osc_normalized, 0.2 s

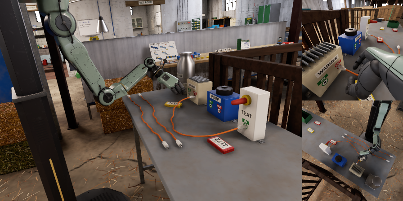R 675 -123 90, 57 -4 -82, -13 -99 -4, 15, tips 22 32 129, 23 80 131, 8 52 89, -13 48 79. Base. Camera -130 -1015 482, 51 79 -34, 82 -57 -9

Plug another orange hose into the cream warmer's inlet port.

[-0.079, 0.184, 0.015, 0.001, -0.103, 0.194, 0.75, 0.000, 0.000, 0.000, 0.000, 0.000, 0.000, 0.000, 0.000, 0.000, 0.000, 0.000, 0.000, 0.000, 0.000, 0.000]
